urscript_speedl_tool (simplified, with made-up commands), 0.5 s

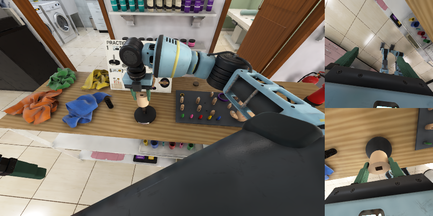R -96 368 360, 0 100 0, 100 0 -7, 53. L -329 278 13, 0 100 0, 91 0 41, 110. Base. Head -24 51. Camera 1311, 0 78 63, 100 0 0

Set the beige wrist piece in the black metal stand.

right: speedl(in_tool([-0.002, 0.000, 0.071, 0.00, 0.00, -0.02]), a=5)
right: rq_move(154)
left: speedl(in_tool([0.000, 0.000, 0.000, 0.00, 0.00, 0.00]), a=5)
left: rq_move(0)
set_base([0.000, 0.000, 0.000])
set_head([0.00, 0.00])
